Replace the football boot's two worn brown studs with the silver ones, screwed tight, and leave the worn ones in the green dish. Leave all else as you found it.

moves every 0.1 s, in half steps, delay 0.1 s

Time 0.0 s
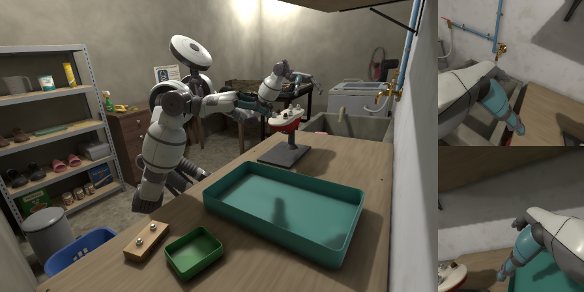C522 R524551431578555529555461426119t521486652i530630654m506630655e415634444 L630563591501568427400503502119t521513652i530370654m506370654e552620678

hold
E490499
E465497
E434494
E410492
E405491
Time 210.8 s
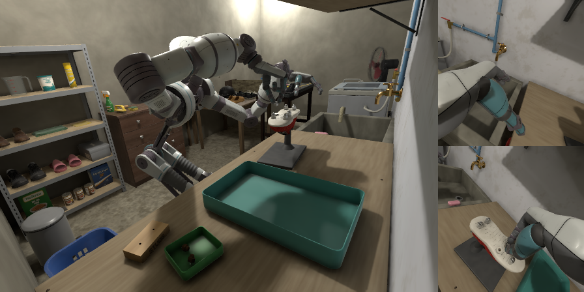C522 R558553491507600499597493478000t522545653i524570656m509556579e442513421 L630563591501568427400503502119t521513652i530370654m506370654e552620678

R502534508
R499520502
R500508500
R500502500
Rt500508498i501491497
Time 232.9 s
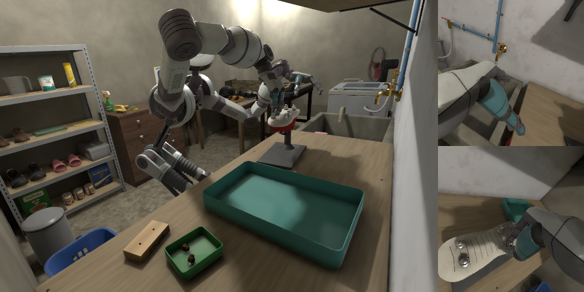C522 R558563493501600501501501400003t520542653i524575655m509555579e474485445 L630563591501568427400503502119t521513652i530370654m506370654e552620678

R502500501498536503500t500499500i500501500
R500500500499490502500e502504497
R501502498499456502500t500498500
R499500497500422500500i500501500
R499500497500398500500t500496500i499503500e427542434
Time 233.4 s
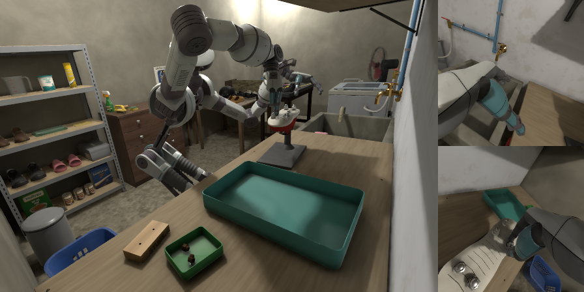C522 R558563493500600500481500402005t520541653i524576655m509555579e479483449 L630563591501568427400503502119t521513652i530370654m506370654e552620678

R498498499498386499500
R499498497499384497500i500502500
R499496497501388498500t501499500i500501500m500499506e400586418
R499498497501392498500m500499505
R501500498501398498500m500499507
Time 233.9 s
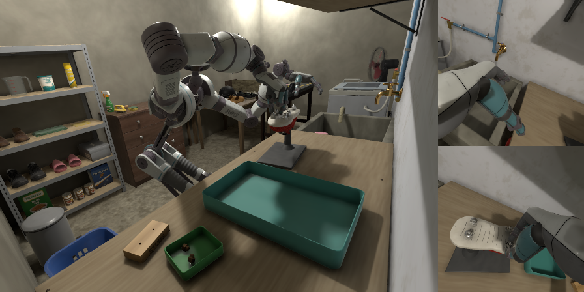C522 R558563493499600500569500427010t520537653i524579655m509555580e458497431 L630563591501568426400503502119t521513652i530370654m506370654e552621678

R501500498501404498500t501499500e428592449
R501498498501408498500
R501500498503412499500m500500503
R501500498503416499500
R503500499503418499500m500500503
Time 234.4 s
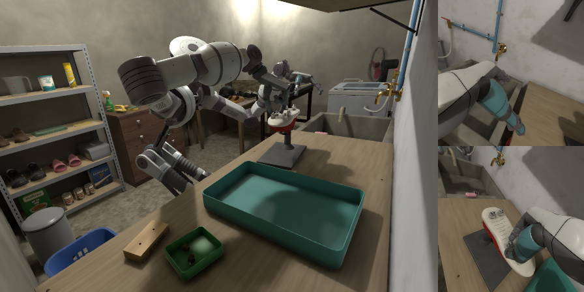C522 R559563492499600499600501504010t521536653i523579655m509554587e443517420 L630563591501568426400503502119t521513652i530370654m506370654e552621678

R503500499503418499500m499500503e506536490
R503500499502418501500
R502500501502416501500m500501503
R502500501502412501500
R502500501502418501500t500502500i500498500
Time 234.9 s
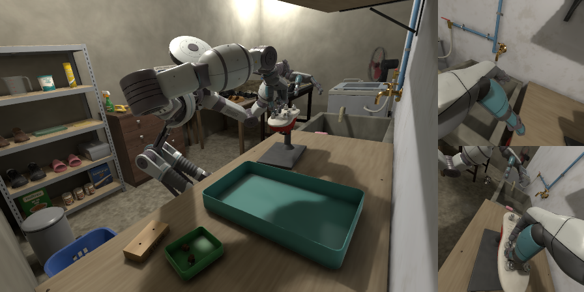C522 R559563493501600499566500575011t521536653i523579655m509554592e448524418 L630563590501568427400503502119t521513652i530370654m506370654e552620678

R502500501502444501500t500505500i500495500
R501500503501470503500
R499498502501488503500t500505500i500495500
Rt501500500i500498500
Rt501503499i501495499m500500498
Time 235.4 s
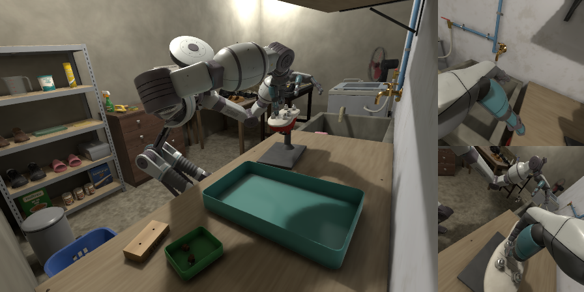C522 R559563493500600500535500594005t521540653i524576655m509555593e454523419 L630563591501568427400503502119t521513652i530370654m506370654e552620678

Rt501507498i501492497m500499496
hold
Rt501508498i502491497m500500496
R500500500500506500500t501508498m500500496
R500498500500526500500i501491498m500500496e478506494
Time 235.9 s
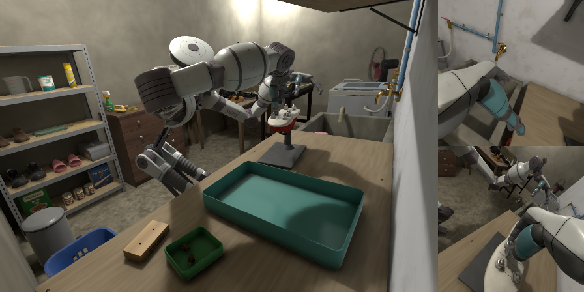C522 R559564493500600500535500594003t521541653i524574655m509554588e454523419 L630563591501568427400503502119t521513652i530370654m506370654e552621678

R498498499500548500500m500500496
R498498499500566500500m500500496
R498498499501576498500
R498498499501582498500m500500496e455496497
R498498499501582498500
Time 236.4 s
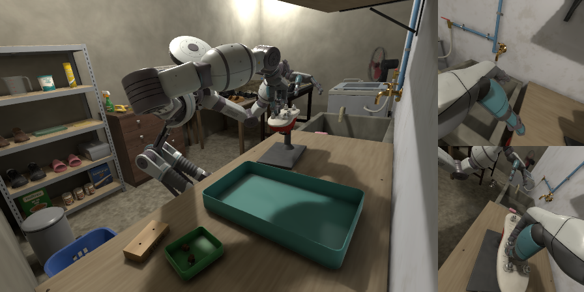C522 R559564493499600500577501564003t521541653i524574655m509554582e445523418 L630563591501568426400503502119t521513652i530370654m506370654e552621678

R497498501501582498500
R499498502498582499500m500501498e498470508
R499498502498584499500
R499500502498586499500
R499500502498590499500
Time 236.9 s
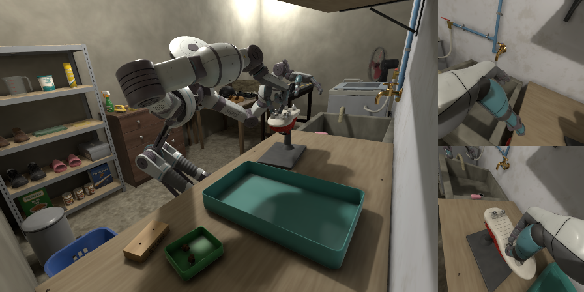C522 R559564492499600501600501496003t521541653i524574655m509555579e442517420 L630563590501568427400503502119t521513652i530370654m506370654e552621678

R501500503498594499500
R501500503499598502500e577410554
R501500503499604502500
R501502503499610502500e600408579
R501500503496614502500
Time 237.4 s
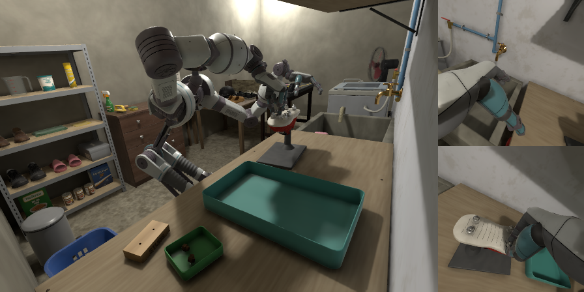C522 R558564492501600502561501421003t520541653i524573655m509555579e457497431 L630563590501568427400503502119t521513652i530370654m506370654e552620678

R502502504498616503500e605432587
R502502504498616503500
R502502501498600503500t502505499i501495499
R502502501498564503500t501500500i500499500e547484542
R502500501498522503500t501499500i500501500
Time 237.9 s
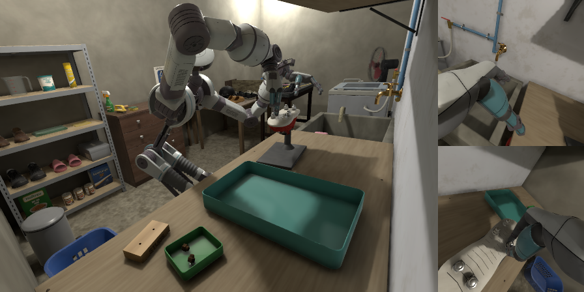C522 R558563493502600500472501404003t519541653i524574655m509555579e479482450 L630563591501568427400503502119t521513652i530370654m506370654e552620678

R500502500499480502500t501498500
R500500500499444502500i500500499
R498500499499414502500t501498500i500501500e445528447
R498498499500394500500t500496500i499504500
R499500497500386500500
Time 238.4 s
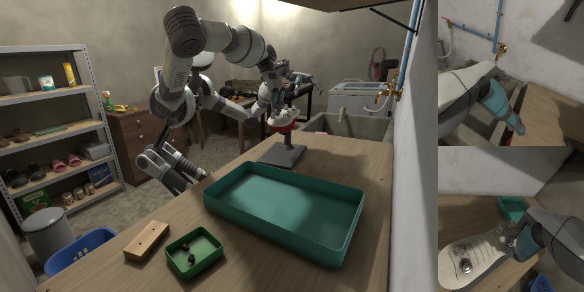C522 R558564493500600500521500402008t520538653i523577655m509555579e471486443 L630563591501568426400503502119t521513652i530370654m506370654e552621678

R499498497501386498500t500498500i500503499e402580415
R501498498501390498500i500502500m500499506
R499500497501394498500t501500500i500501500m500499505
R501500498501400498500m500499507e418596438
R501500498501404498500
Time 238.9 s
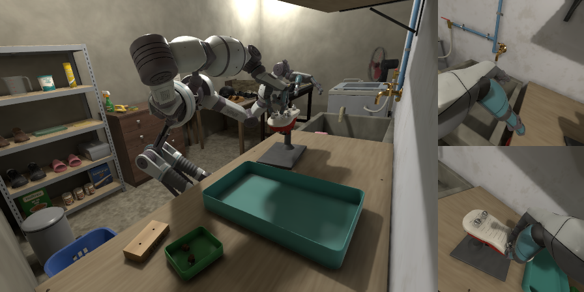C522 R558564493499600499589501454011t520536653i523580655m509554583e453502428 L630563591501568426400503502119t521513652i530370654m506370654e552621678

R502500497503410499500m500498505
R501500498503414499500m500499505
R501500498503418499500e481552482
R503500499503418499500
R503500499504418500500m499501502
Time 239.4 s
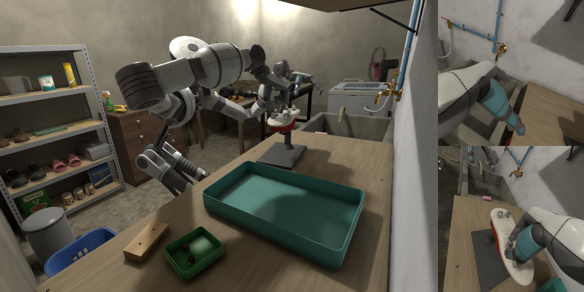C522 R559563493500600498595501530010t521536653i523580655m509553590e441519419 L630563591501568426400503502119t521513652i530370654m506370654e552621678

R503500499503418502500
R502502501502416501500m500501502e542518499
R502502501502412501500
R502502501501424503500t500502500i500496500
R501500503501452503500t501504500i501494500
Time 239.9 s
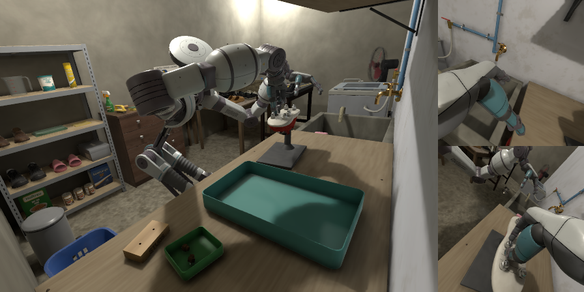C522 R559564493501600500549500587011t521536653i523580655m509554593e448524418 L630563591501568427400503502119t521513652i530370654m506370654e552620678

R501500503501478503500
R499498502502492501500t500504500i500495500
Rt500503500i500499499
Rt500500499i500497499
Rt501503499i501494498m500500499
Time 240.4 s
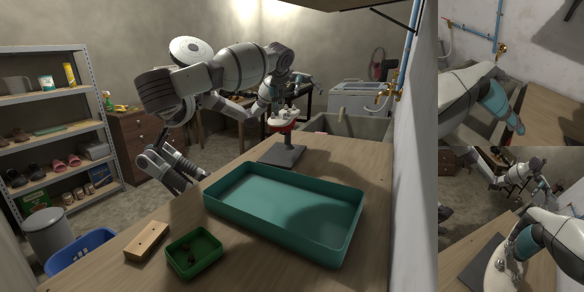C522 R559563493500600500535500594005t521540653i524576655m509554593e454523419 L630563591501568427400503502119t521513652i530370654m506370654e552620678

Rt501506498i502490497m500499496
hold
R499500497500510500500t501507499i501492498m500500496
R499500497500532500500m500500496
R499498497500554500500m500500496
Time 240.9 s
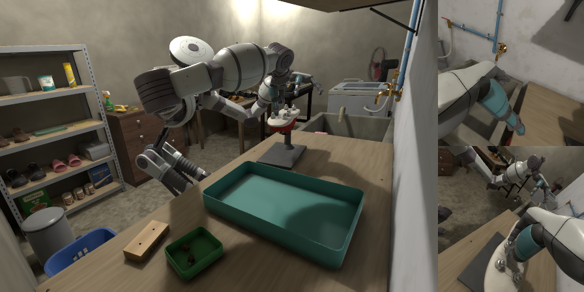C522 R559564493500600500540500592003t522541653i524574655m509554588e453523419 L630563591501568426400503502119t521513652i530370654m506370654e552621678

R498498499500572500500m500500496
R498500499500580500500e452498495
R498500499501582498500m500500496
R498500499501580498500
R498498499501580498500t501506498m500500497
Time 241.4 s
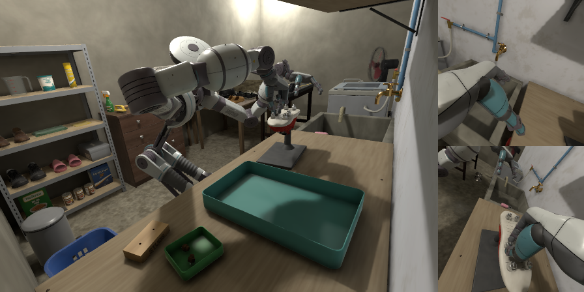C522 R559564492499600501591501542003t521541653i524574655m509554582e442521419 L630563591501568426400503502119t521513652i530370654m506370654e552621678

R499500502499582497500m500501498e499470509
R499500502498584499500
R499500502498586499500
R499500502500590500500m500501499
R499500502500594500500e562418545
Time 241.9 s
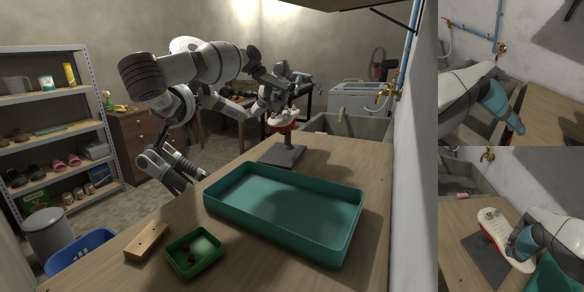C522 R558564492500600502595501469004t521540653i524574655m509555580e446509423 L630563590501568427400503502119t521513652i530370654m506370654e552621678

R501500503497598501500
R500500504497604501500e595404574
R500500504497610501500
R502502504499614502500
R502502504498616503500e603436586
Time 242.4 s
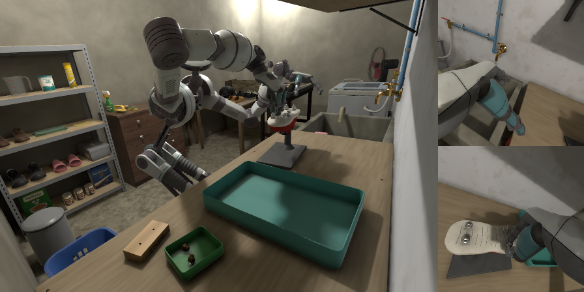C522 R558564492501600502541501409004t520540653i524573655m509556579e462491436 L630563591501568427400503502119t521513652i530370654m506370654e552620678

R502502504498618503500
R502502504498596503500t502503499i501497499
R501502503498556503500t501500500i500501500
R500500500499512502500t501499500
R500500500499474502500t501498500e490510485
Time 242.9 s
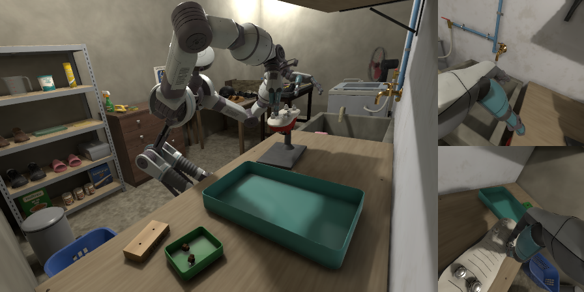C522 R558564493501600500467500406005t520540652i524575655m509556579e480480452 L630563591501568427400503502119t521513652i530370654m506370654e552621678

R500500500500438500500i500501500
R501500498500408500500t500498500
R499498497500390500500t500497500i500502499e418546426
R498498499498384499500t500499500
R499500497499386497500i499502500m500500501e401584412
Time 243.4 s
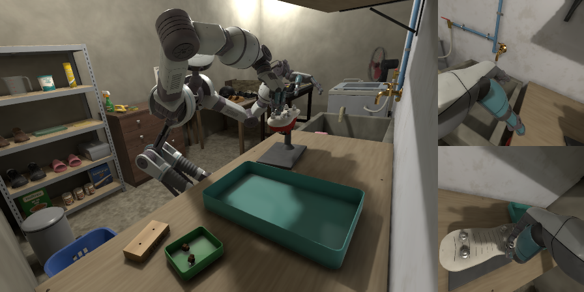C522 R558564493499600500535500406009t520537652i524577654m509556579e470486443 L630563591501568426400503502119t521513652i530370654m506370654e552621678

R499500497501390498500i499503500m500499505
R499500497501396498500t501500501m500499504
R501498498501402498500t501499501i500501500m500499508e420594442
R501498498504406498500m500500506
R503498499503410499500m500501505
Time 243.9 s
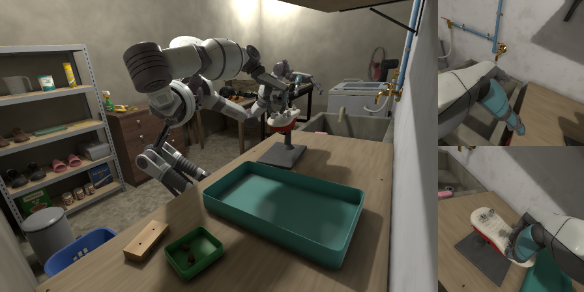C522 R558564493499600499596500473010t521537653i523580654m509554586e448507424 L630563591501568426400503502119t521513652i530370654m506370654e552621678

R503500499503414499500m499501504
R503500499503418499500e485550482
R503500499503420499500m500500503
R501500498503420499500
R503500499502420501500m500500502
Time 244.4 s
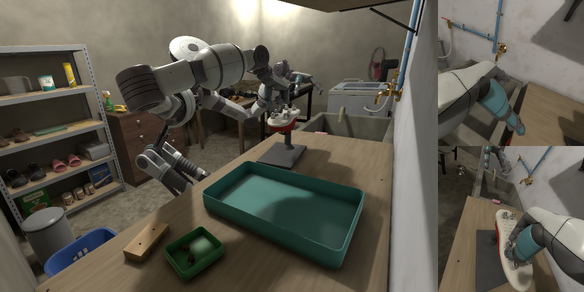C522 R559564493500600499589501546011t521536653i523580655m509555592e442520419 L630563591501568427400503502119t521513652i530370654m506370654e552621678

R502500501502416501500e542516499
R501502503501414503500
R502502501501428503500t500504500i500498500
R503500502502454501500t500506500i500496500
R501498503502478501500
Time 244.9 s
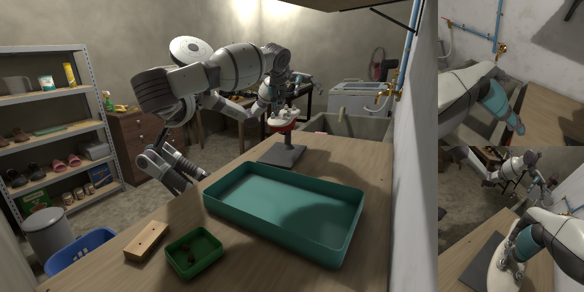C522 R559564493501600500538500593007t521539653i523578655m508555593e453523419 L630563591501568427400503502119t521513652i530370654m506370654e552620678

Rt500504500i500496500
R498500499t500500499i500496500
Rt501504499i501498499m500500499
Rt501506498i501495498m500499496
Rt501504499i500498499
Rm500500496
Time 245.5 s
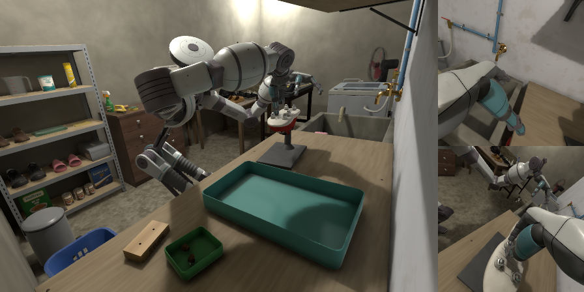C522 R559564493500600500535500594003t521542653i524576654m508554591e454523419 L630563591501568427400503502119t521513652i530370654m506370654e552620678

R499500502500512500500i500497499m500500496
R500500500502534501500t501504499m500500496
R498498499500558500500m500500497
R498498499500572500500t501505499i500496499m500500497e448500493
R498498499501580498500t501506499i501495499m500501497
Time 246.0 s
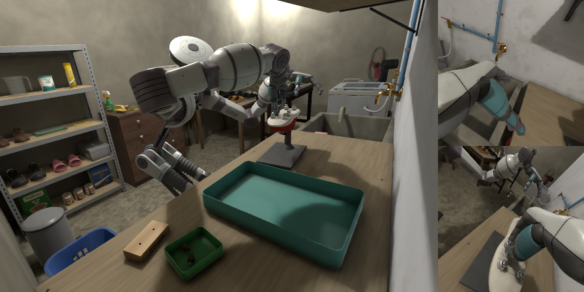C522 R559564493499600500555500584003t521542653i524576654m509554585e449523419 L630563591501568426400503502119t521513652i530370654m506370654e552621678

R500498500501582498500t502507499i501494499m500500497
R499498502501580498500t502508498i501493498m500500497
R499498502501580498500m500501497e487478506
R499498502498580499500m500501497
R499500502498582499500
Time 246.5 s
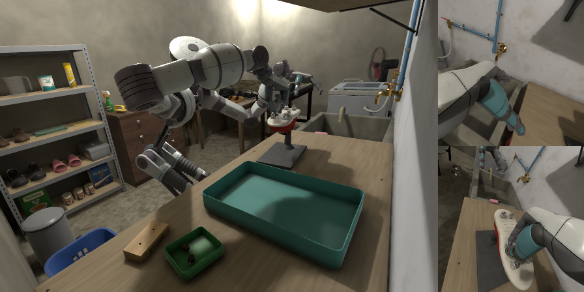C522 R559564492499600501598500521003t521542653i524575654m509556580e441517420 L630563591501568426400503502119t521513652i530370654m506370654e552621678

R501500503498584499500e530440524
R501500503498588499500
R501500503498592499500e563418544
R502500504498598499500
R502500504499606502500
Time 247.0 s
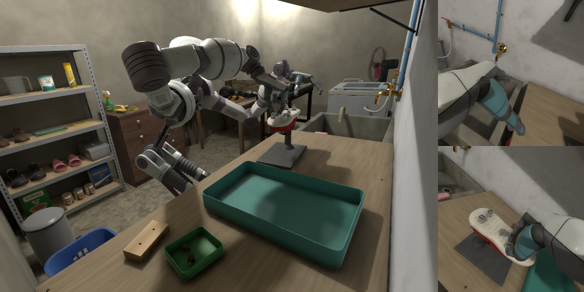C522 R558564492500600502584500446003t520542653i524575654m509556579e453500429 L630563590501568427400503502119t521513652i530370654m506370654e552620678

R502500504499612502500e601406585
R503500502498614503500
R503502502498616503500
R503502502498616503500e595452583
R503502502496594502500t502504499i500497499
